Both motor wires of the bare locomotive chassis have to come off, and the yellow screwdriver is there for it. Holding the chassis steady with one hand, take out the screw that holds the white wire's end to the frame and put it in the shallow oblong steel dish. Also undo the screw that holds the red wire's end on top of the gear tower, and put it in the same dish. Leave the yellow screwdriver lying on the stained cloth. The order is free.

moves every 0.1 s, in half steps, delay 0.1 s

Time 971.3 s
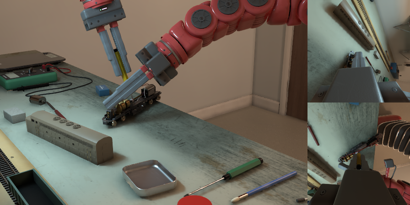C519 R483555448529595487589478539010e503459462 L475565425422557473439422512000e578519444

hold
hold
hold
hold
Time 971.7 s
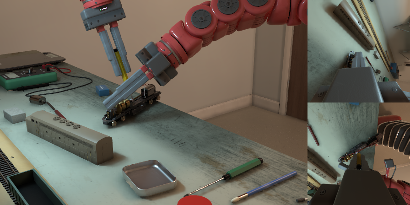C519 R483555448529595487589478540010e503459462 L475565425422557473439422512000e578519444

R501498498495486503500
R501498498491474505500
R501498498491474505500
hold
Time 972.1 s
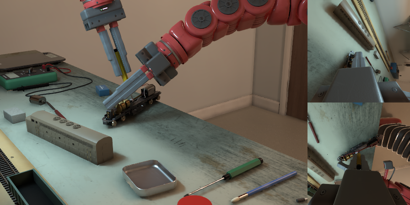C519 R483555448529595487585481549010e502459462 L475565425422557473439422512000e578519444

hold
hold
hold
R500496500
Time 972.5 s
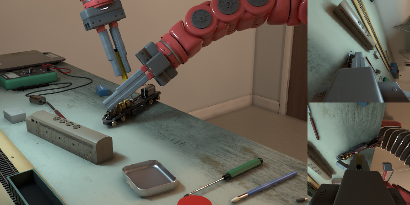C519 R483555448529595487584481552010e502459462 L475565425422557473439422512000e578519444

R502494501
R500492503
R499492502
R498492503
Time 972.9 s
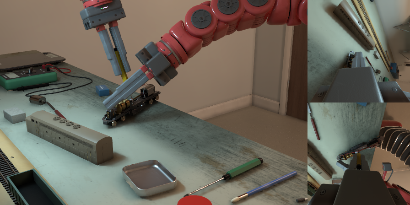C519 R483554448529595486584482552010e502458462 L475565425422557473439422512000e578519444

R496492502
hold
R499494502
hold
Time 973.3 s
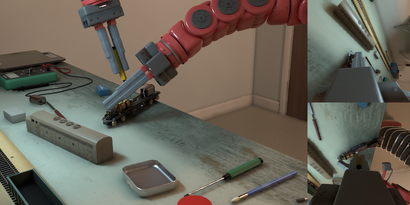C519 R482554449529595486584482552010e502458463 L475565425422557473439422512000e578519444

hold
hold
R502492501
R499486502
R498482503
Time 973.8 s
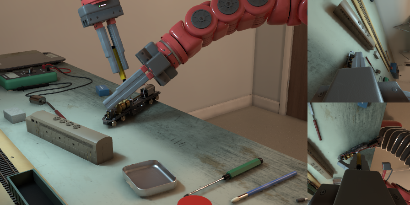C519 R482553449529595486584482551010e502458463 L475565425422557473439422512000e578519444

R498480503
hold
hold
hold
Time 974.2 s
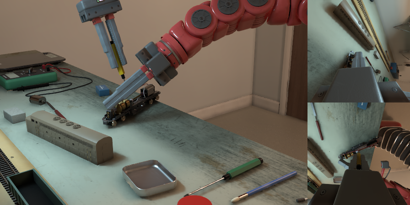C519 R481551449529595486584482551010e502456463 L475565425422557473439422512000e578519444

R503496500
hold
hold
hold
R503496500487458507500
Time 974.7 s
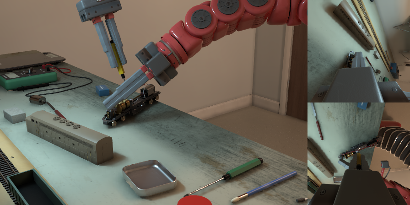C519 R481551449529595486584482551010e502456463 L475565425422557473439422512000e578519444

R501496498475416513500
R501496498465384518500
R499498502462372519500
R503498500462370519500
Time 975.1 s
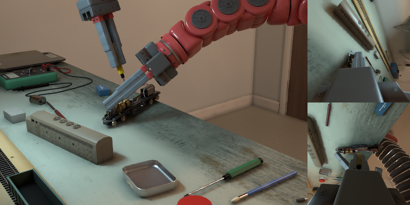C519 R481550449528595486554496584010e501454464 L475565425422557473439422512000e578519444

R506498499462368519500
R503496500461368520500
R500496500460368519500
R503496500461368518500
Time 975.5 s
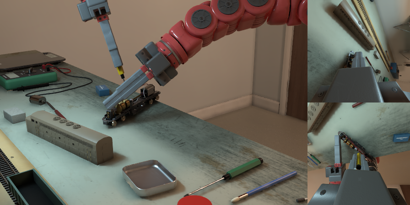C519 R481551449528595487483519597010e498451465 L475565425422557473439422512000e578519444

R502498501460368519500
R503498500460366519500e494498501
R503498500460366519500e500504497
R504496498461368520500
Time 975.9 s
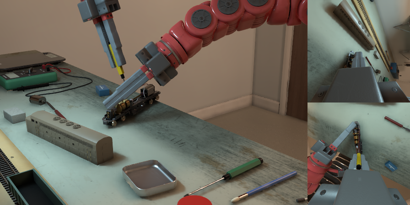C519 R481551449528595486421531553010e495449467 L475565425422557473439422512000e579519444

R504498498462374519500e505508494
R506498499473408515500
hold
R503496500495480503500
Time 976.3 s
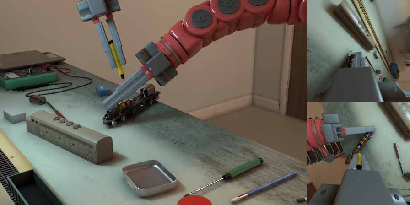C519 R481551449528595486404527489010e496449467 L475565425422557473439422512000e578519444

R503496500
hold
hold
R502498501498500499500
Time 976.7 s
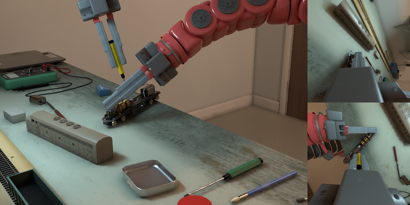C519 R481550449528595486405526484010e496449467 L475565425422557473439422512000e578519444

R502498501497500498500
R500500503495500496500
hold
R500498503496502499500
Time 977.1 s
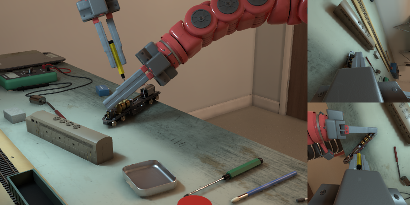C519 R481551449530594485405527484010e496450467 L475565425422557473439422512000e578519444

hold
hold
R501496498500500500500
R501498498
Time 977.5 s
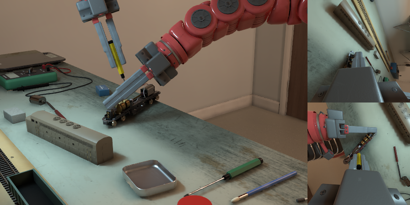C519 R481551449530594483405527484010e495450468 L475565425422557473439422512000e578519444

hold
hold
R503496500
hold
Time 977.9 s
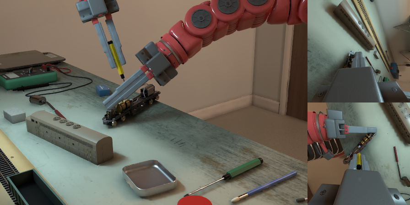C519 R481551449530594483405527484010e495451468 L475565425422557473439422512000e578519444

R504496501
hold
hold
hold
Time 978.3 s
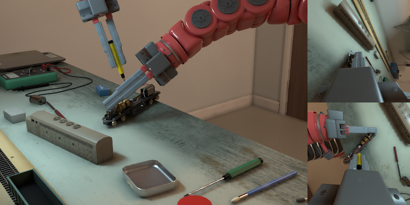C519 R481550449530594483405527484010e495450468 L475565425422557473439422512000e578519444

R503498500500498500500
R504498498499490502500
R502498497495478503500e505510491
R503498500491470505500 Le497500498
R503498502491474505500
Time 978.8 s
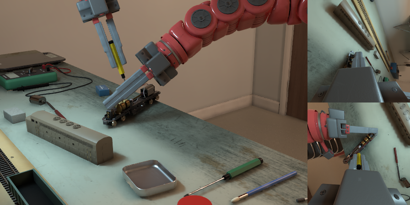C519 R481551449530594484406526477010e496451468 L475565425422557473439422512000e579519444

R503496502
hold
hold
hold
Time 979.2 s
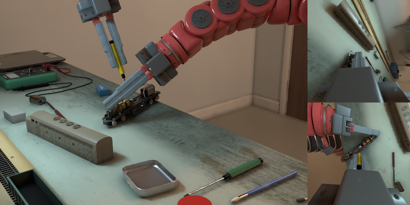C519 R481551449530594483408523468010e496451468 L475565425422557473439422512000e578519444

R501498498500498500500
R502496497499492502500
R502496497495478503500
R503496500487460507500
R502498501483448509500
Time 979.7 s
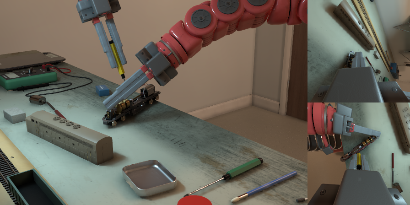C519 R481551449530594484410522463010e495450468 L475565425422557473439422512000e578519444

R503498502483452509500
R502498501488466506500
hold
hold
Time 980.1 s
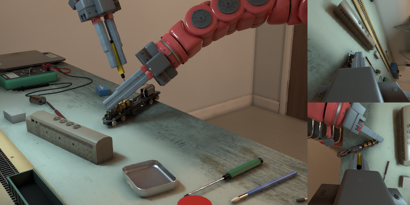C519 R481550449530594483421514440010e495450469 L475565425422557473439422512000e578519444

R503498500
hold
hold
hold
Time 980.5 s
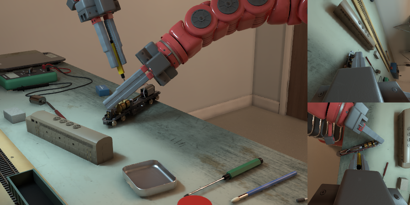C519 R481551449530594483423513437010e494450469 L475565425422557473439422512000e578519444

R503498500503508500500
R503498500508522496500
R504496498515542494500
R504498498520558490500
R503498500521566489500
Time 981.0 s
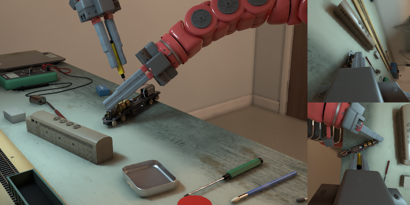C519 R481551449530594483418517446010e495450469 L475565425422557473439422512000e578519444

R503498502519562489500
R502498501515546491500
R500496500
hold
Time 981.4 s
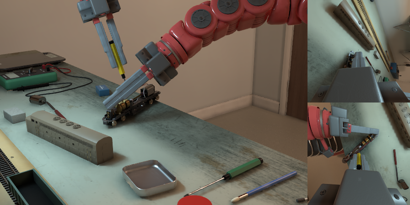C519 R481551449530594483406526479010e496451468 L475565425422557473439422512000e578519444

R501496498
hold
hold
hold
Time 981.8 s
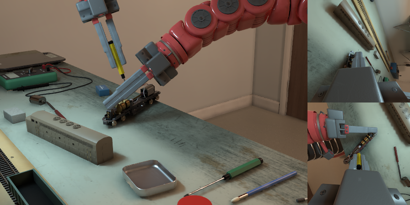C519 R481551449530594484405528483010e496451468 L475565425422557473439422512000e578519444

R506502499
R508508496
R511512496
R508510496
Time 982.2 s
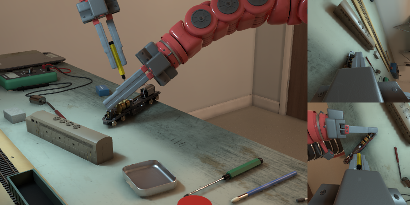C519 R481551449530594484405528483010e496452468 L475565425422557473439422512000e578519444

hold
hold
hold
R503498500
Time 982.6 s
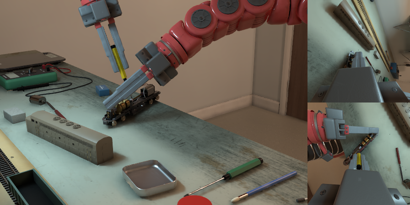C519 R482553449530594484405528483010e496453467 L475565425422557473439422512000e578519444

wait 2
R503500500
hold
R504502498
hold
R504502498
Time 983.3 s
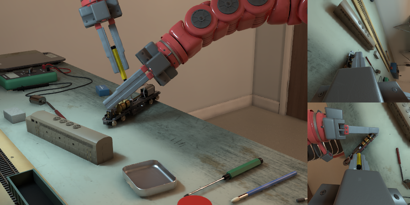C519 R482553449530594484405528483010e496453467 L475565425422557473439422512000e578519444

hold
hold
R503500500
hold
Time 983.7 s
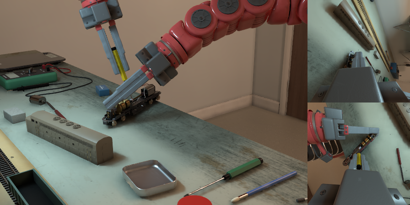C519 R482554448530594484405528483010e496454467 L475565425422557473439422512000e578519444

hold
hold
R503494500
R502492501
hold
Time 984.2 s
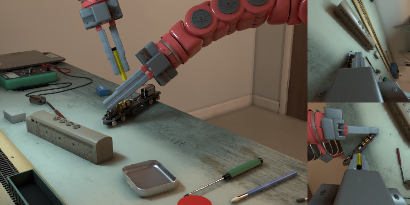C519 R483554448530594484405528483010e496454467 L475565425422557473439422512000e578519444

R503496500
R503500500
hold
R504500498
